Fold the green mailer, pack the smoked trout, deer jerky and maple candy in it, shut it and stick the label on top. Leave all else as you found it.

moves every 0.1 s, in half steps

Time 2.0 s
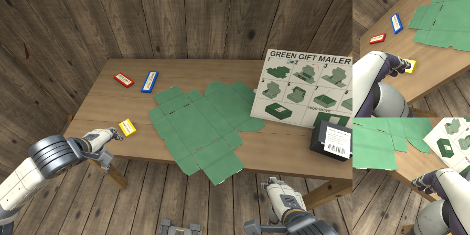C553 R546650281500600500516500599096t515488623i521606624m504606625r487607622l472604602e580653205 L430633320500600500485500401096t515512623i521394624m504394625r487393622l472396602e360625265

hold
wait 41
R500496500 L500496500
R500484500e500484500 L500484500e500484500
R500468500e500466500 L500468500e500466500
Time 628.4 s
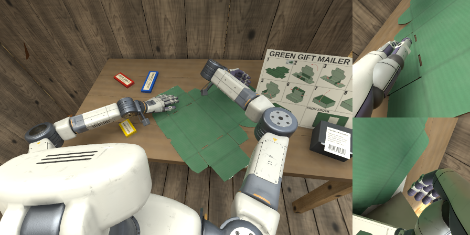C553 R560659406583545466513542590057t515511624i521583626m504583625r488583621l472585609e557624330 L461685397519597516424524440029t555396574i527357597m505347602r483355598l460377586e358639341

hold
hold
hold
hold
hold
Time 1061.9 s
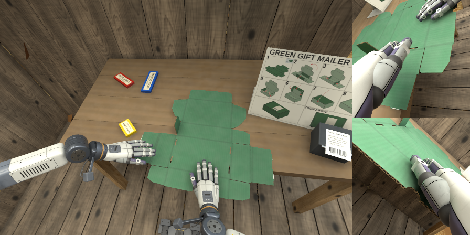C553 R502696308501593538503462592030t556604574i527643597m504654602r482644598l460624584e577661230 L432674324513599497407511466027t556396574i527356597m505351608r482355598l460377585e336613281

Ri499494506 L429548425507508500500
Rm508485513r501492508 L431548426508508498500
L431550426510506499500e443520410
Rm508487512r501492508 L451536446507504500500m500500499e461510433
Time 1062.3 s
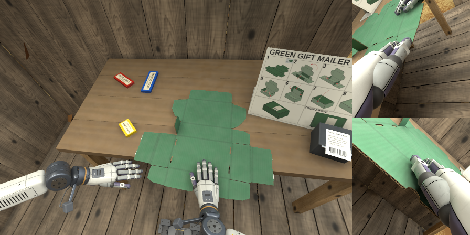C553 R502696308501593538503462592029t556604574i527643597m504653602r482644598l460624584e577661230 L418683309513599504405514472028t556396574i527356597m505349606r482355598l460377585e322618262

Ri498494506m508486512 L481516478
R498528496483496501500 Lm500500499
Lm500495494
R496528495
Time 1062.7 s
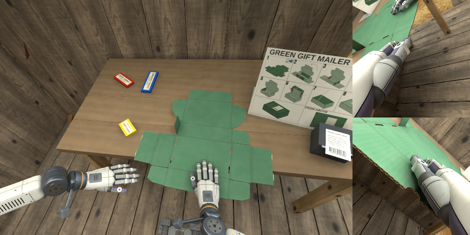C553 R502696308501593538503462593029t556604574i527643597m504653602r482644598l460624584e577660230 L417684307514599505405514472027t556396574i527356597m505352608r482355598l460377585e320619259

Rm509485513 L501508506499502502500
L505536515499506502500
Rm509485514 L510562522498508499500
Rm509486513 L514570523498508499500
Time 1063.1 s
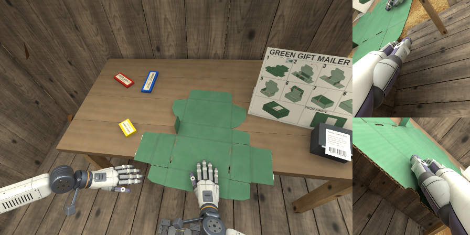C553 R502696308501593538503462593029t556604574i527643597m504653602r482644598l460624584e576660230 L418692310514599503404514476028t556396574i527356597m505349606r482355598l460377585e322620263

Rm509485514 L522558518500508500500
Rm509486513r502493509 L536526506
Ri499494507 L544492497e522492533
Rr502493508 L535464496e512478519
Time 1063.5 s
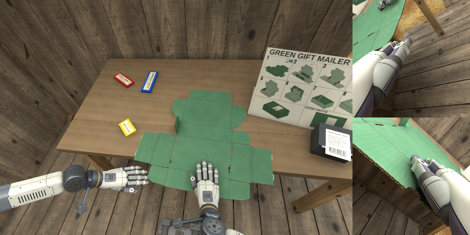C553 R502696308501593538503462592030t556604574i527643597m504653602r483645598l460624584e576661230 L425695310513599503403514479028t556396574i527356597m505349606r482355598l460377585e327622271

Ri499495506r502490510 L520454498
Rr501493507 L514452500
Rr501490510 L518454497m500496495
Ri499496505r501491509 L531452496m500496494
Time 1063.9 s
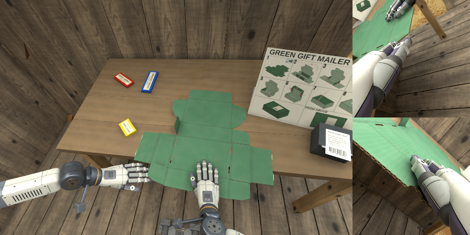C553 R502696308501593538503462592030t556604574i527643597m504653602r482644598l460624584e576661230 L429685309513599503403514479027t556396574i526358598m504349605r482355598l460377585e328618272

Rr501492508 L542450493
L555458492m500500499
Rr501492507 L563476490m500498497
Ri498495505r501493507 L567494488e545482549
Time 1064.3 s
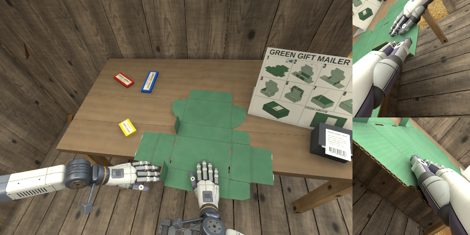C553 R502696308501593538503462592030t556604574i527643597m504653602r482644598l460624584e576661230 L439678307513599503403514479027t556396574i527357597m504352608r482355598l460377585e333615278

Rr501494506 L567510488m501495494
Ri499496504 L564528488m501495493
L554544489m501495493
L541556495m501495493
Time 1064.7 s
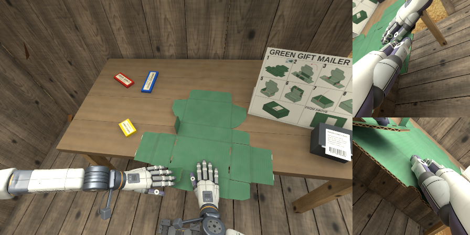C553 R502697308501593538503462593030t556604574i527644597m504654602r482645598l460624584e576660230 L453684304513599503403514479028t556396574i527357597m504349606r482355598l460377585e343615288

Ri499495504 L527556498m501495492
Rm509485514 L514536500m501495492
L502504501m501496492
Ri499494506 L493466503500498500500m501496492
